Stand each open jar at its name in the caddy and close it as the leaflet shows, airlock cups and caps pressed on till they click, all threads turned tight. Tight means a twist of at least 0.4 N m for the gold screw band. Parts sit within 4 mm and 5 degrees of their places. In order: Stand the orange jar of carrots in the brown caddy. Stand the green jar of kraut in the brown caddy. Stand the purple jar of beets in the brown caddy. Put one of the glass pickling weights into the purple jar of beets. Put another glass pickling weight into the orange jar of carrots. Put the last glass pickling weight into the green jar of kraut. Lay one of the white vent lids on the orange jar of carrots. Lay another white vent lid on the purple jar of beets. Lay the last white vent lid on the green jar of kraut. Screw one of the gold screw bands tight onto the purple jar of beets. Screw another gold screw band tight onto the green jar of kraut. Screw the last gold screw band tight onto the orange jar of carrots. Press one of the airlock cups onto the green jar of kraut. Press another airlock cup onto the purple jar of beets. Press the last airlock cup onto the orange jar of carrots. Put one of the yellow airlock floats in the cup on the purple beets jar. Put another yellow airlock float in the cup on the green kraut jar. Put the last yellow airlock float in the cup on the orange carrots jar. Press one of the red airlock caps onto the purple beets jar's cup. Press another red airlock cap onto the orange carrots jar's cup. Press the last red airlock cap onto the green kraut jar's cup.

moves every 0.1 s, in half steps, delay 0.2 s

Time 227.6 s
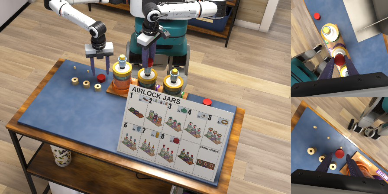C546 R456814585500600500598500519056e399742634 L513773560500600500444500417041e582715588

L500518500
L500524500
L500526500
L500526500
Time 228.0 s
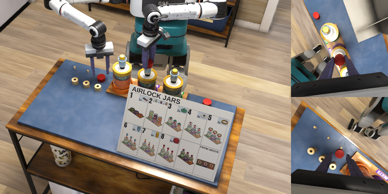C546 R456814586500600500598500519056e399741634 L513775560499600499444499417041e583716587

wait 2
L500522500
L500516500
L500508500
L500500500
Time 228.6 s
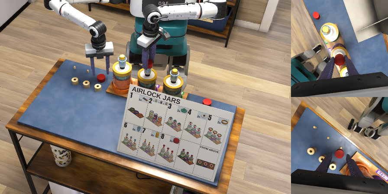C546 R456814586500600500598500519056e399742634 L513775560499600500444499417041e583717587

L500498500
L500496500
L500496500501500498500
hold
hold
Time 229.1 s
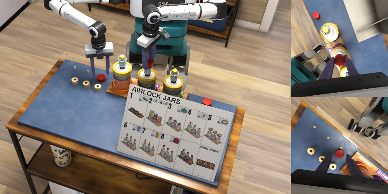C546 R456814585500600500598500519056e399742634 L513775560500600500444500417041e583717587

hold
R500506500 L502500501
R502514501 L502502501500500500511
R502528501 L500502500
R502540501e501502496
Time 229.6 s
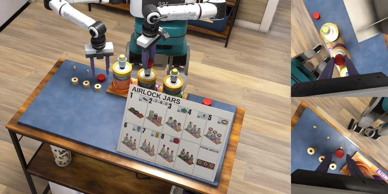C546 R456815585500600500598500519056e399742634 L513775560500600500444500417041e583717587

R500536500e501502496 Le495494502
R500524500
R500516500
hold
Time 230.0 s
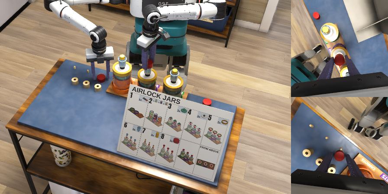C546 R456821585500600500598500519056e399743633 L513775560500600500444500417052e583716588

hold
R500500500500500500471
hold
hold
hold
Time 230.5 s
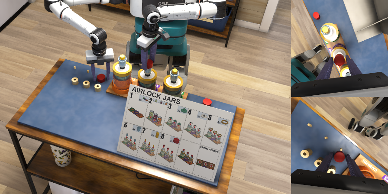C546 R456823585500600500598500519056e399743633 L513775560500600500444500417052e582716588

hold
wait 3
R500494500 L500492500
R500484500 L500482500
R500462500 L500460500
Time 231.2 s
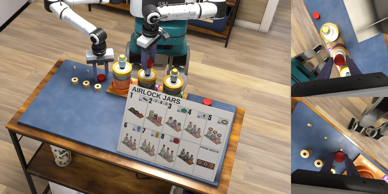C546 R456823585500600500598500519040e399743633 L513775560500600500444500417052e582716588

R500440500 L506440502500502500505
R500420500 L530434511500506500500
R505406498 L558444521501510498500
R510400495 L583468523500516500500e583482506
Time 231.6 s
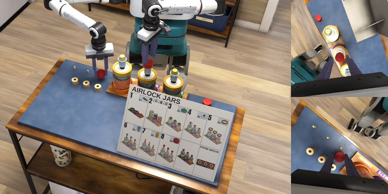C546 R456811585500600500598500519040e399740634 L516763561500600500442500418057e584711590

R513400492 L599494520500520500500e602496504
R521402488 L604516513503520499500e604512505
R528404487 L602530506503520499500
R536408481e533448461 L601540497503520499500
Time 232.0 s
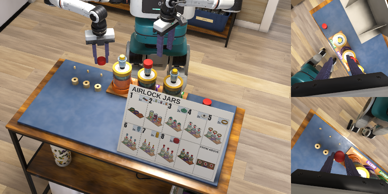C546 R459791584500600500598500519040e400735632 L533759565500600499433499426057e599709591

R547414476e541444457 L597546490501520498500
R557424469 L591552483501518498500
R568438465 L585556477501516498500
R571462461 L581562469501516498500
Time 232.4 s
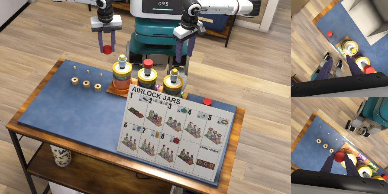C546 R470769579500600500598500519040e411721621 L558770564500600500421500438057e624718594

R566486464 L576568465500516500500
R544508477498500499500 L568572463500516500500e541540515
R520520490 L562574463501514498500e533534514
R506518496 L553580464501512498500e525538509
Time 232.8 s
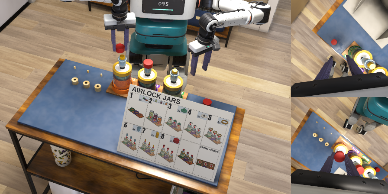C546 R483764572499600501598500519040e422716610 L575785556500600500414500449057e636728598

R501508498 L545586467500510500500e518540504
L535588474498506499500e514540503
L523582483498504499500e508534501
L510562489
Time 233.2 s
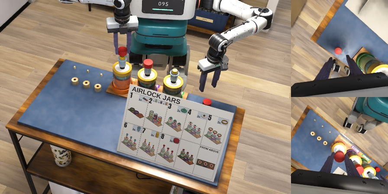C546 R484767571500600500598500519040e422717610 L585804549500600501410500455057e640737599

L504540495
L500520500
L499508502
L500502500
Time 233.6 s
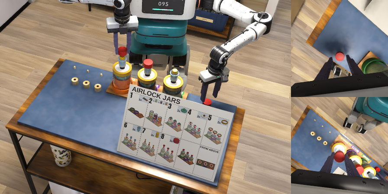C546 R484767571500600500598500519040e422717610 L586814548500600501410500456057e641741599

hold
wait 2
R500508500
R498514499
R498520499
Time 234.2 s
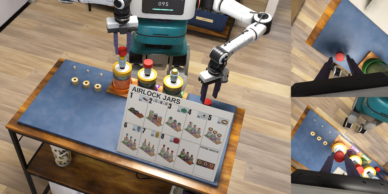C546 R484767571500600500598500519040e422717610 L586814548500600500410500456057e641741599

R500524500
R501524498
R501520498
R500518500
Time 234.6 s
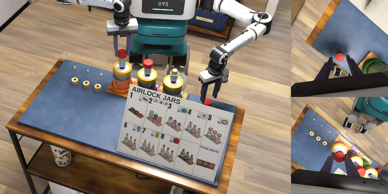C546 R484771571500600500598500519040e421719610 L586814548500600500410500456057e641741599

R500518500
R500518500
R500524500
R500526500
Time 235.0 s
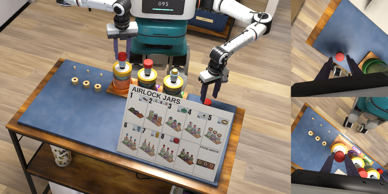C546 R484774571500600500598500519040e421720609 L586814548500600500410500456057e641741599

R500526500
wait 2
R500522500
R500516500
R500508500
R500500500e501492503
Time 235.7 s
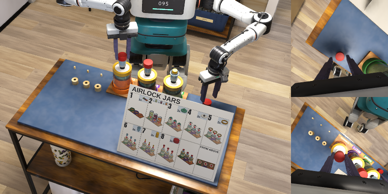C546 R484774571500600499598500518040e420721609 L586814548500600500410500456057e641741599

R500498500
R500496500
hold
hold
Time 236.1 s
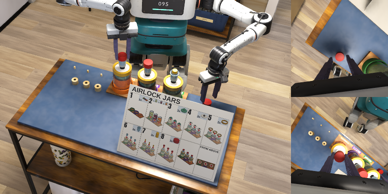C546 R484774571500600500598500519040e421720610 L586814548500600500410500456057e641741599

R500500500 L500506500500502500500
R500502500500500500511 L498514499
L498530499
L498540499
L500536500
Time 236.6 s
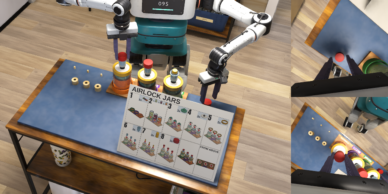C546 R484774571500600500598500519040e421720610 L586816548500600500410500457057e641742599

L500526500
L500514500
L500506500
hold
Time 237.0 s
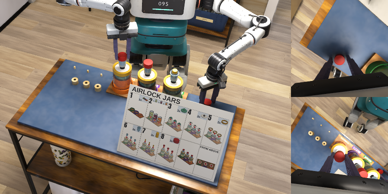C546 R484775571500600500598500519051e421720610 L586823548500600501410500457057e640745598

hold
L500500500498500499471
hold
hold
hold
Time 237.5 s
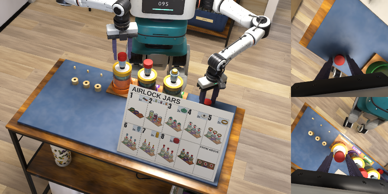C546 R484775571500600500598500519051e421720610 L586824548500600500410500457057e640745598

hold
hold
hold
L500502500
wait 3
R500494500 L500492500
R500484500 L500480500
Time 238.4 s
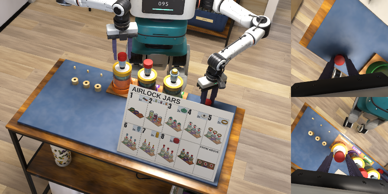C546 R484775571500600500598500519051e421720610 L586824548501600500410500457041e640745598

R500464500 L497452501
R497450497500500500540 L494424500e499466502
R487454472500500500540 L483406500502500501500e489452496
R474470448500500500540 L472398501
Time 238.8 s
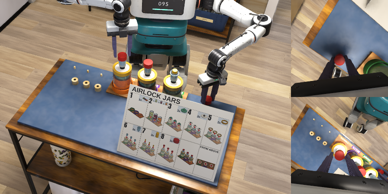C546 R483767570500600500598500518051e422717610 L585813548500600499410500457041e641741599

R454492433500500500540 L463398502
R438508429500500500540 L454402503
R423522443499500502533 L446406504
R412530460497500501500 L439410504
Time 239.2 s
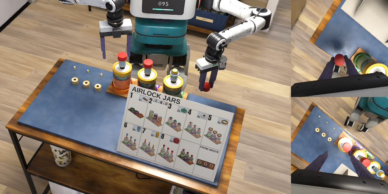C546 R474764557501600501598499519116e423718608 L578791548500600500410500457041e635731596

R406538484 L433414504e442452484
R409542504 L427418504e435450486
R420546516 L420426506
R438546520 L415438506
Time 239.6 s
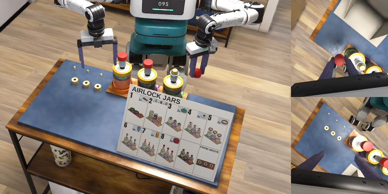C546 R454772552501600500598499519128e415724614 L563771549500600500410500457041e622721592

R463540515 L418462503
R485530507 L427488504
R495518502 L456514504
R500510500 L483528500
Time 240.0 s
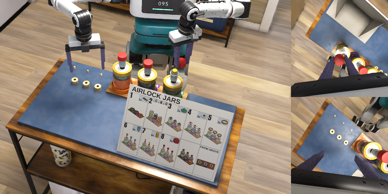C546 R445781556500600500598500519128e408730620 L545762550501600501410501457041e605716589

L496524499
L501512498
hold
hold
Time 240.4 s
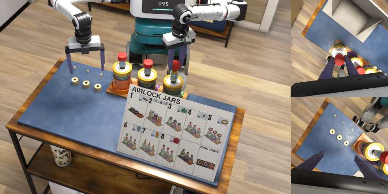C546 R445782556500600500598500519128e408730620 L543767550500600500410500457041e605718588

hold
L500506500
L500512500
L502520501
L502526501e512504502
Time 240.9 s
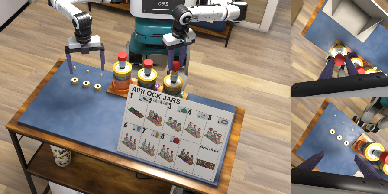C546 R445782556500600500598500519128e408730620 L543768550500600500410500457041e605719587

L500524500e508504501
L498518499
L500518500
L500518500
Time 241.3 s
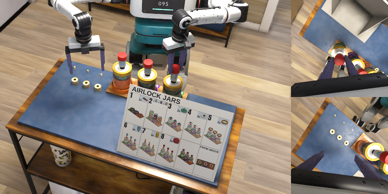C546 R445782556500600500598500519128e408730620 L543773550500600500410500457041e606720587

L500516500
L500522500500500500500
L500526500
L500526500
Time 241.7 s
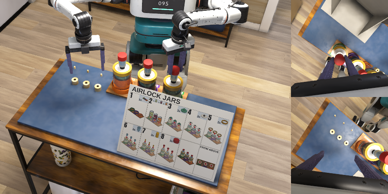C546 R445782556500600499598500519128e408730620 L543774550500600499410500457041e607721587

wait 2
L500520500
L500516500
L500508500
L500500500
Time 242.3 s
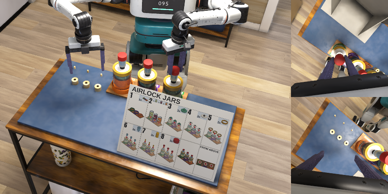C546 R445782556500600500598500519128e408730620 L543775550500600499410500457041e607721587

L500498500
L500496500
hold
hold
L500498500
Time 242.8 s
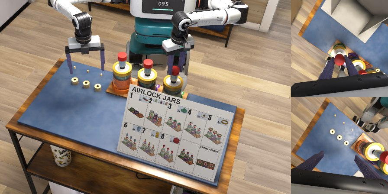C546 R445782556500600500598500519128e408730620 L543775550500600500410500457041e607721587

L500500500500500500511
L500502500
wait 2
L500498500
L500490500
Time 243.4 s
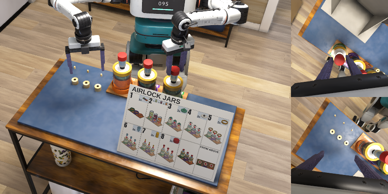C546 R445782556500600500598500519128e408730620 L543775550500600500410500457052e607721587

L499476502
L501454504
L504440512500500500540
L516452539500500500540e524474517
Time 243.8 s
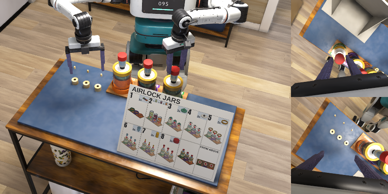C546 R445782556500600500598500519128e408730620 L543769550500600500410500457052e606719587

L530476566500500500540e551480522
Re502492501 L536504585500500500540e569496522
L539528592500500500540e571508521
L539544592502500501540e569516522
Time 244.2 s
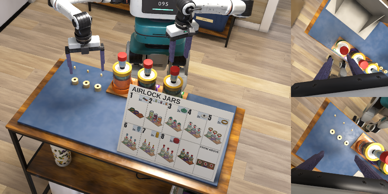C546 R445782556500600500598500519128e408729620 L548763563500600499410499457082e615715592

L536552589504500499536e560518521
L533556582
L528556571
L519548547502500501500
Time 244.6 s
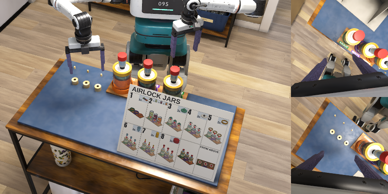C546 R445782556500600500598500519128e408729620 L555772580500600499410499457117e626717596

L510536525
L503524510
L499512502
hold
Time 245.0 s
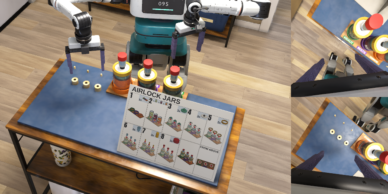C546 R445782556500600500598500519128e408729620 L559782589500600499410499457128e633722598

hold
hold
hold
hold
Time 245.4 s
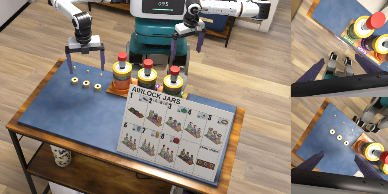C546 R445782556500600500598500519128e408729620 L558782589500600500410500457128e633722598

hold
hold
hold
hold
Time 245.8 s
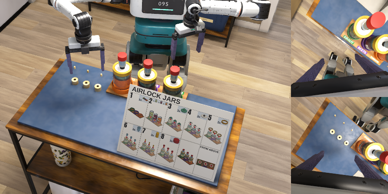C546 R445782556500600500598500519128e408729620 L558782589500600500410500457128e633722598

done
